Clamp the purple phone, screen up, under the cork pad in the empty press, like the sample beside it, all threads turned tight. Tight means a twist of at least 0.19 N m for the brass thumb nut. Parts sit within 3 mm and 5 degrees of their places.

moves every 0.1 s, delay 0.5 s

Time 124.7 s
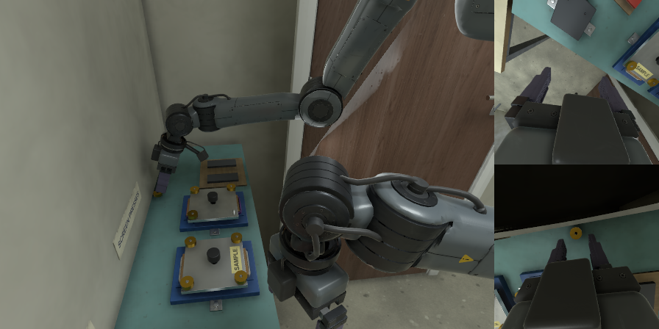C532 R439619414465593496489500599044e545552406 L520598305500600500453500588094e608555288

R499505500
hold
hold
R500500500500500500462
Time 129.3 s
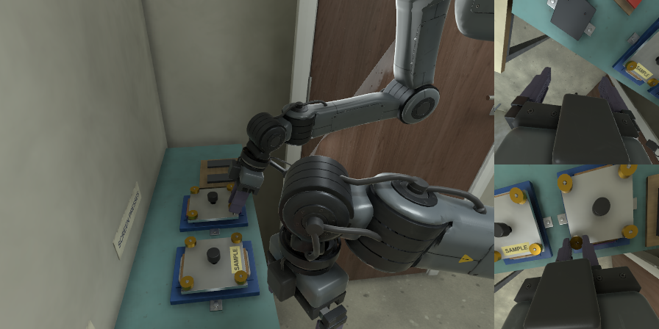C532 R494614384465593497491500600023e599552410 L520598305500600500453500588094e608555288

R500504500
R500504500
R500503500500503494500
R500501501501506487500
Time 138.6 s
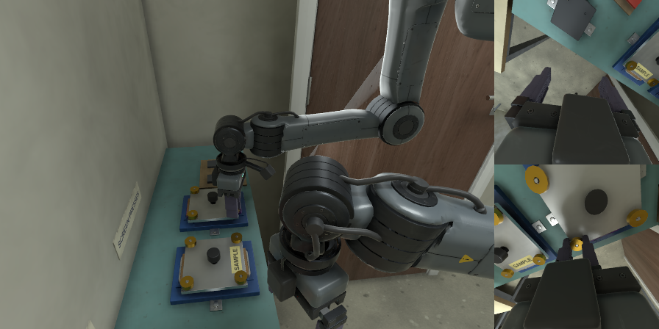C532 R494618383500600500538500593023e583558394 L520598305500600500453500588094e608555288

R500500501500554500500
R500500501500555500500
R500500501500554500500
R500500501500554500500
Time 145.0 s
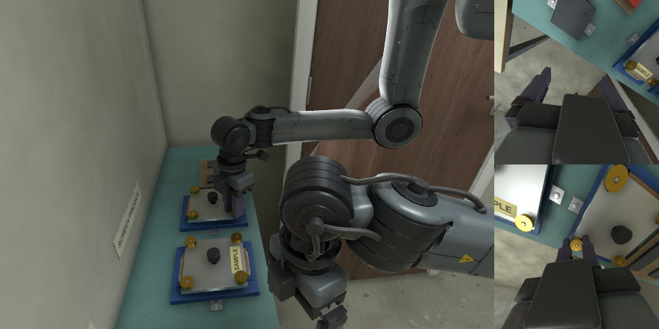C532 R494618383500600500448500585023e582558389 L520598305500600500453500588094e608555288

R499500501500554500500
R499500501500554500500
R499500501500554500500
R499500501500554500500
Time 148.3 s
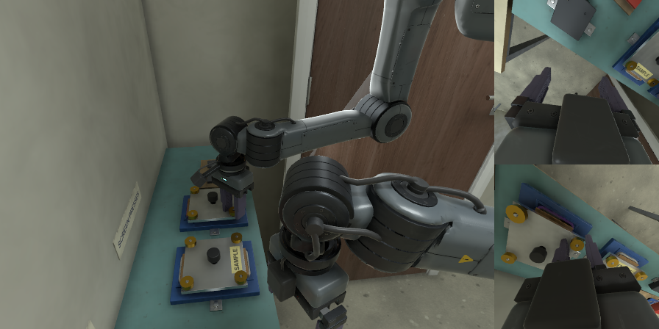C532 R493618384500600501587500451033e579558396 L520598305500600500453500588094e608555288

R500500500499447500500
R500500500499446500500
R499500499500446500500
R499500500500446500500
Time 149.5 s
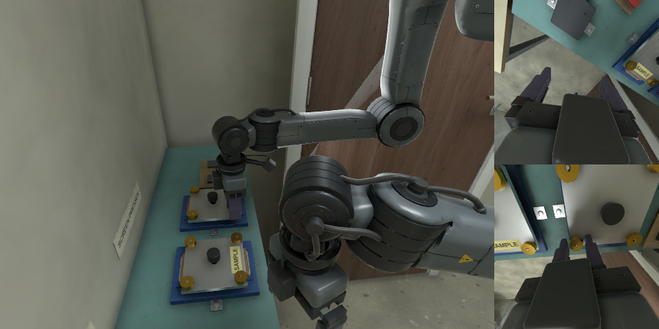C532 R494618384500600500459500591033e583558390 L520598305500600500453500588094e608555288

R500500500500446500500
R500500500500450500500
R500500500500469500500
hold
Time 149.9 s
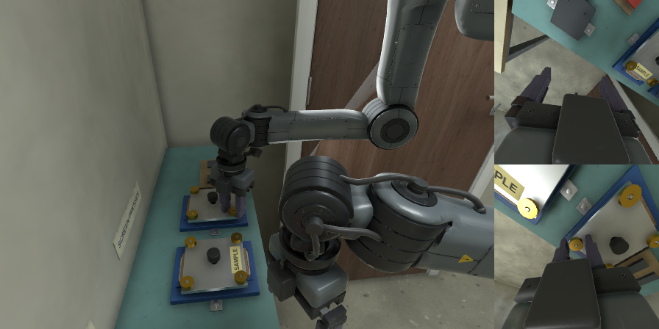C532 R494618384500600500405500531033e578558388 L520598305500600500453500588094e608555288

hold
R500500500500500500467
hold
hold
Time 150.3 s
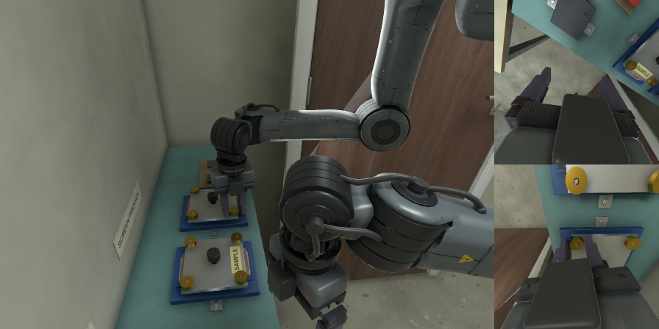C532 R494618384500600500407500464033e574558386 L520598305500600500453500588094e608555288

hold
hold
hold
R500500500500504500500
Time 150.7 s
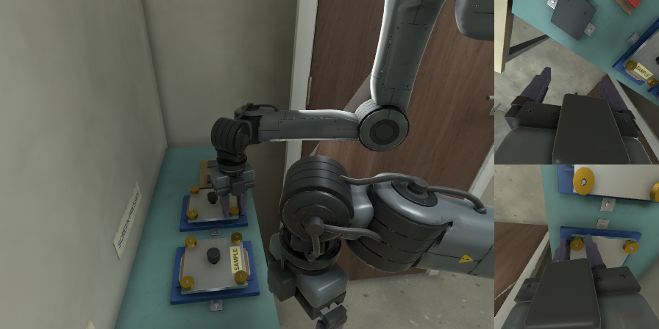C532 R494618384500600500407500463028e573558386 L520598305500600500453500588094e608555288

R500500500500522500500
R500500500500541500500
R500500500500548500500
R500500500500549500500
R500500500500550500500
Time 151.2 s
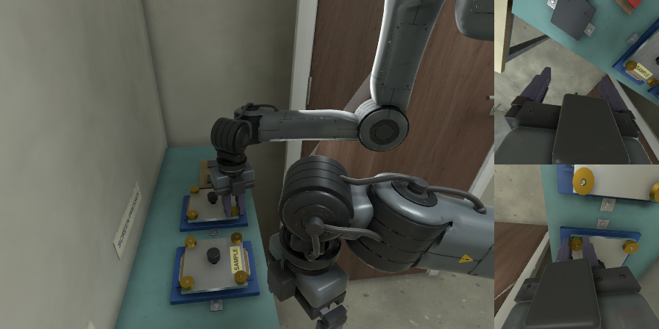C532 R494618384500600500407500463023e574558386 L520598305500600500453500588094e608555288

R500500500500550500500
R499500500499550500500
R499500500499550500500
R499500500500550500500
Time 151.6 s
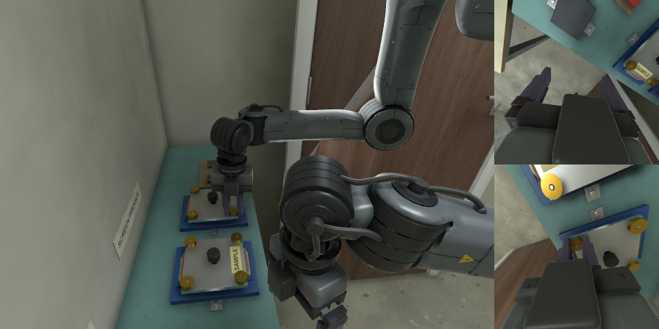C532 R494618384500600500403500523023e578558388 L520598305500600500453500588094e608555288

R499500500500550500500
R499500500500549500500
R499500500500549500500
R499500501500550500500
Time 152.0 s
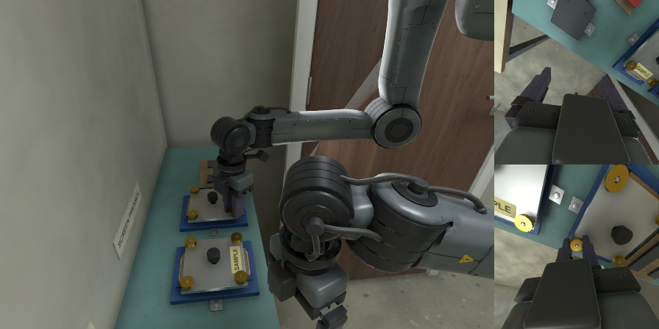C532 R494618383500600500446500584023e582558390 L520598305500600500453500588094e608555288

R499500501500550500500
R499500501500549500500
R499500501500549500500
R499500501500550500500
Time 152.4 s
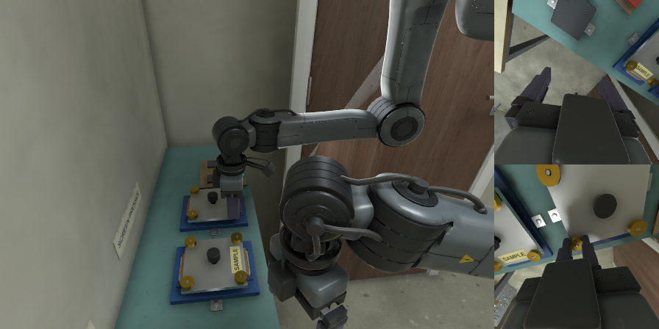C532 R494618383500600500520500598023e583558392 L520598305500600500453500588094e608555288

R499500501500551500500
R499500501500551500500
R500500501501551500500
R500500501501551500500
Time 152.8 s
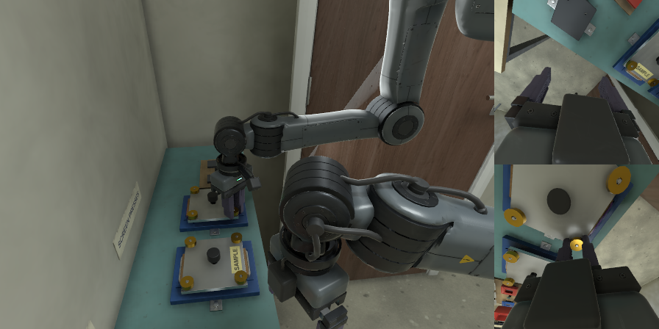C532 R494618383500600500582500557023e583558393 L520598305500600500453500588094e608555288

R500500500500552500500
R499500499500552501500
R499500499500548500500e494500501
R499500500500529500500
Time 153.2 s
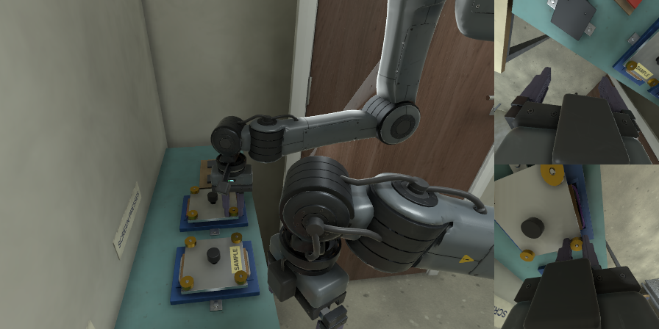C532 R494618383500600500599500485023e581558395 L520598305500600500453500588094e608555288

R500500501500511500500
hold
hold
R500500501500501500514
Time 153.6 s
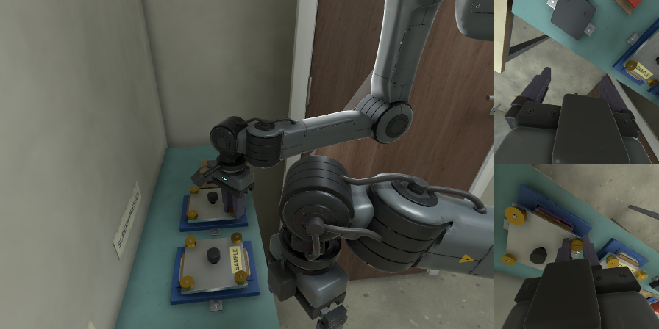C532 R494618383500600500560500420023e578558395 L520598305500600500453500588094e608555288

hold
hold
hold
hold
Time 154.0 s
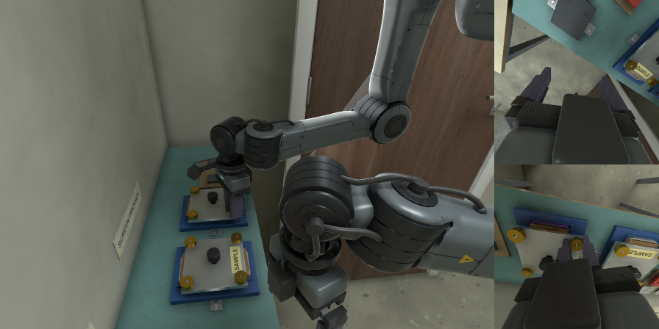C532 R493618383500600500546500411024e578558395 L520598305500600500453500588094e608555288

hold
hold
hold
R500498500500490500500
R500496499500478500500
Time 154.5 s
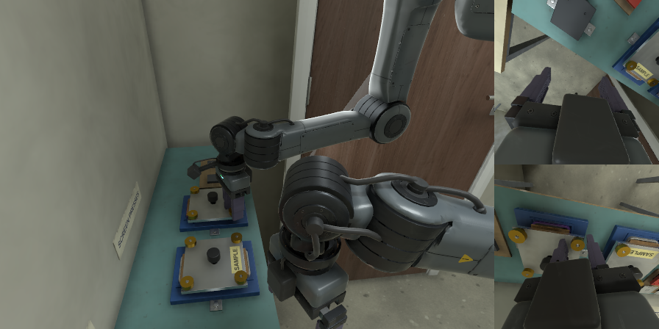C532 R493618384500600500546500411038e578558395 L520598305500600500453500588094e608555288

R500493500500465500500
R499491500500454500500
R496492500500450500500
R493494499500450500500
R486496498500450500500
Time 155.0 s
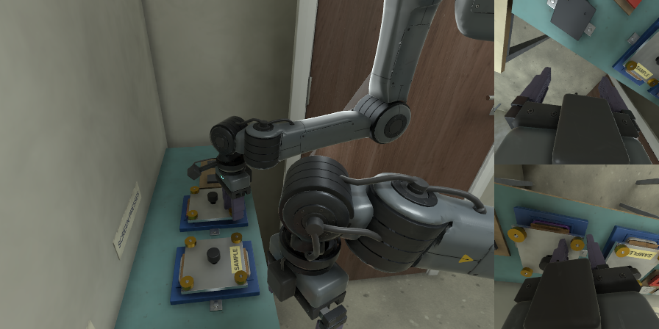C532 R493618384500600500555500417038e578558396 L520598305500600500453500588094e608555288

R480498498500450500500
R476500497500450500500
R476500497499450500500
R477500497499450500500
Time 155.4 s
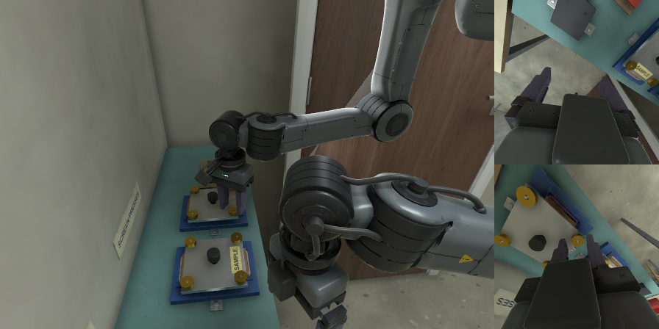C532 R492614384500600500596500471038e579558397 L520598305500600500453500588094e608555288

R477500497500449500500
R476500498500449500500
R477500498500451500500
R481502497500459501500
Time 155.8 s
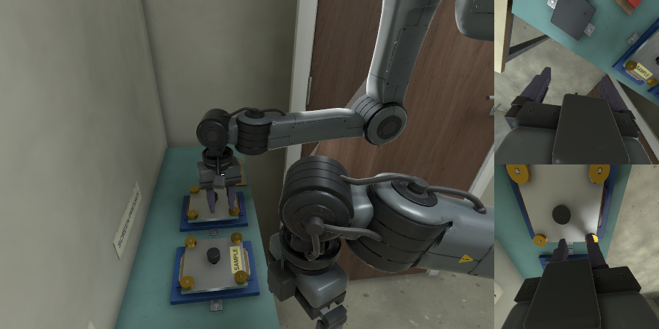C532 R483614382500600500588500547038e572558392 L520598305500600500453500588094e608555288

R486505498500469501500
R492509499500482500500
R497511500500494500462
R500508500500499500500
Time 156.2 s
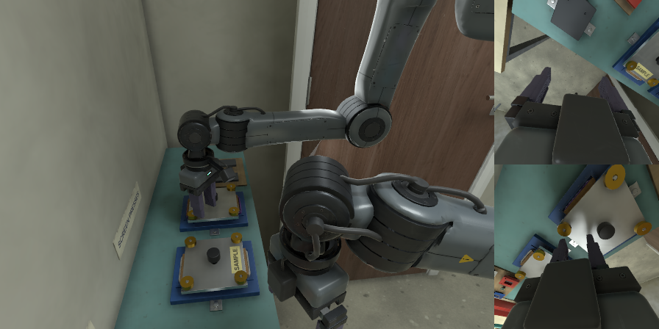C532 R473614381501600500530500595038e561558390 L520598305500600500453500588094e608555288

hold
hold
R500500500
hold
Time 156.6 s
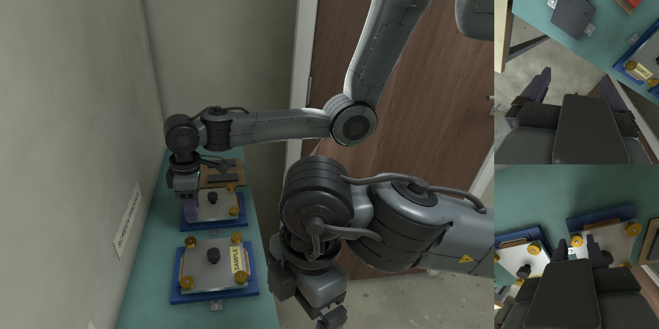C532 R468617381500600500490500600038e557557390 L520598305500600500453500588094e608555288

hold
hold
hold
R500501500500523500500
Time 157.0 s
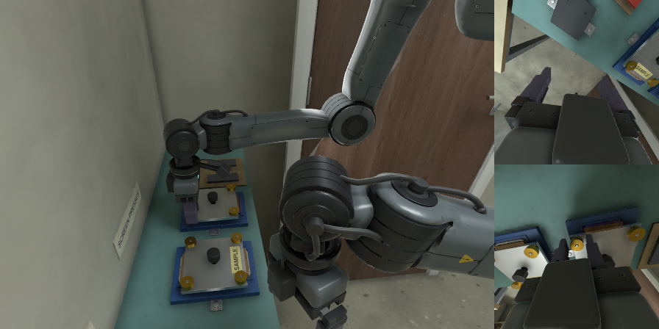C532 R468618381500600500490500600025e557557390 L520598305500600500453500588094e608555288

R500501500500546500500
R500501500500554500500
R500501500500556500500
R500500500500556500500
R500500500500555500500
R500500500500555501500
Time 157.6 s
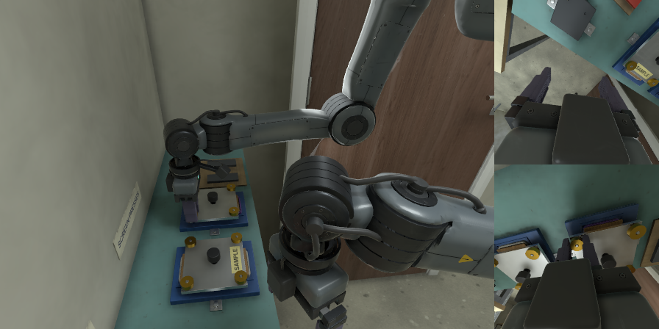C532 R468618381500600500513500599024e557557390 L520598305500600500453500588094e608555288

R500500500500551501500
R500500499500532500500
R500500500500512500500
R500500500500503500500
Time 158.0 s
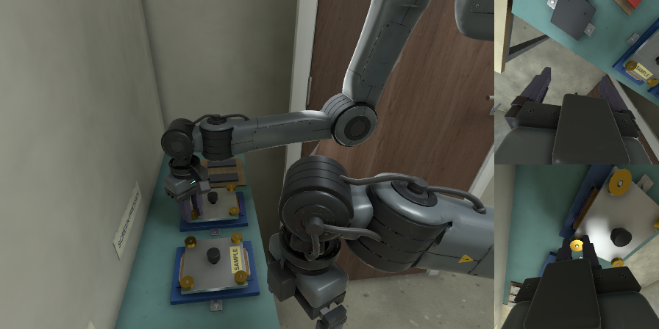C532 R468618381501600500582499557023e557557389 L520598305500600500453500588094e608555288

hold
R500500500500503500500
R500500500500515500500
R500500500500526500500
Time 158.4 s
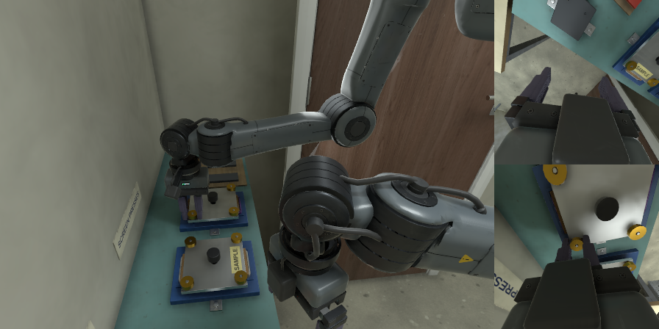C532 R468618380500600500600500502024e556557389 L520598305500600500453500588094e608555288

R500500500500519500500
hold
hold
R500500500500500500515
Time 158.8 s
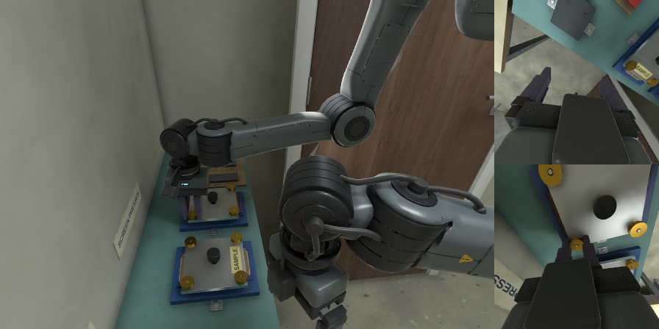C532 R468618381500600500600500497024e555556388 L520598305500600500453500588094e608555288

hold
R500500500500499500500
hold
hold
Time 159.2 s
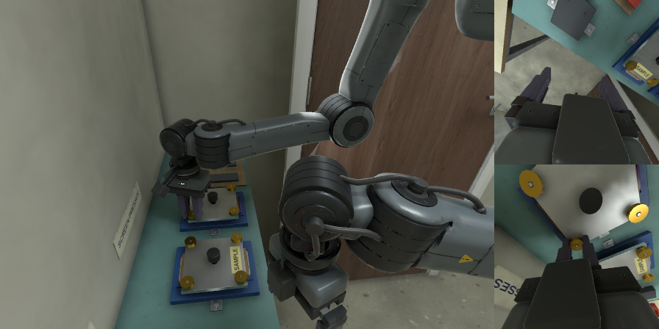C532 R468618380500600500597500475023e555556388 L520598305500600500453500588094e608555288

hold
R500494500500497500500
R500487501500493500540
R501479503500488500540
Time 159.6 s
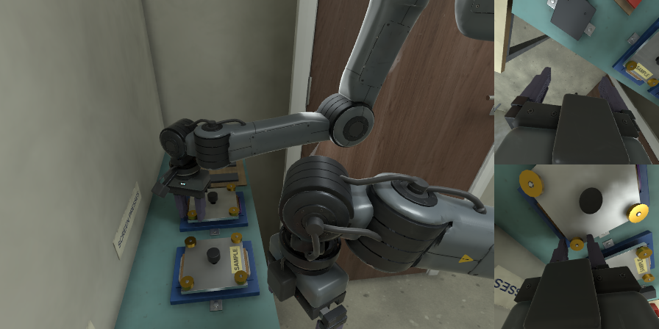C532 R468618380500600500597500475038e555556388 L520598305500600500453500588094e608555288

R504474504500484500540
R509476509500482500540
R515482515500481499540e518503510
R517485518500481499529e520503507
R518485518500482500500e519502507
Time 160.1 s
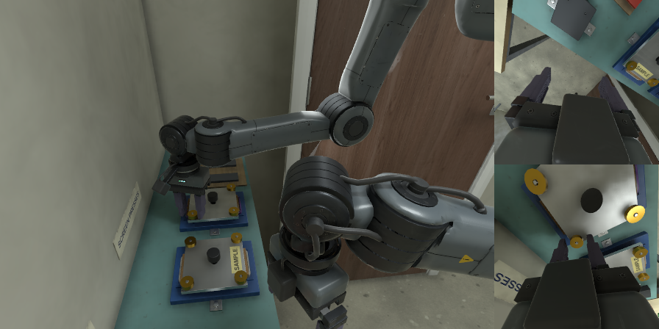C532 R468614381500600500598500482038e555556391 L520598305500600500453500588094e608555288

R517485518500482500500
R517486517500482500500
R513489514500486500500
R509493509500491499500
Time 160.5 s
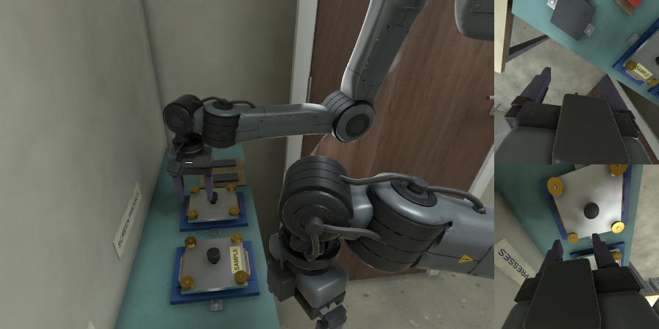C532 R473604386500600500599500511072e562558396 L520598305500600500453500588094e608555288

R504496504500495499500
hold
R500500501
R500500501500500500500
